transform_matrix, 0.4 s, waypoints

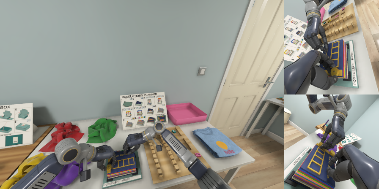R 493 -13 83, 1 44 -90, 0 90 44, 0, tips 15 39 123, 16 59 125, 6 44 74, -10 40 66, -22 39 59. L 443 89 85, 0 0 -100, -47 88 0, 14, tips 15 -31 124, 24 -64 126, 5 -57 123, -9 -40 60, -21 -40 54. Base. Head -12 24. Camera 120 -19 616, 89 -19 -41, -21 -98 0
right matrix: -1.000 0.005 0.009 0.493 0.008 0.900 0.436 -0.013 -0.006 0.436 -0.900 0.083; gripper: 0.000; thumb: 0.015 0.039 0.123; index: 0.016 0.059 0.125; middle: 0.006 0.044 0.074; ring: -0.010 0.040 0.066; little: -0.022 0.039 0.059
left matrix: -0.883 -0.469 0.005 0.443 -0.469 0.883 0.005 0.089 -0.006 0.002 -1.000 0.085; gripper: 0.014; thumb: 0.015 -0.031 0.124; index: 0.024 -0.064 0.126; middle: 0.005 -0.057 0.123; ring: -0.009 -0.040 0.060; little: -0.021 -0.040 0.054
base: 0.000 0.000 0.000
head: -0.210 0.420

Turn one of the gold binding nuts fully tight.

right matrix: -1.000 0.004 0.001 0.492 0.004 0.905 0.426 -0.011 0.001 0.426 -0.905 0.069; gripper: 0.025; thumb: 0.014 0.012 0.127; middle: 0.006 0.043 0.074; ring: -0.010 0.040 0.065
left matrix: -0.974 -0.224 0.007 0.444 -0.224 0.974 0.002 0.087 -0.007 0.001 -1.000 0.084; gripper: 0.000; thumb: 0.018 -0.054 0.116; index: 0.022 -0.048 0.121; middle: 0.006 -0.053 0.122; ring: -0.009 -0.041 0.057; little: -0.021 -0.041 0.051
head: -0.210 0.418
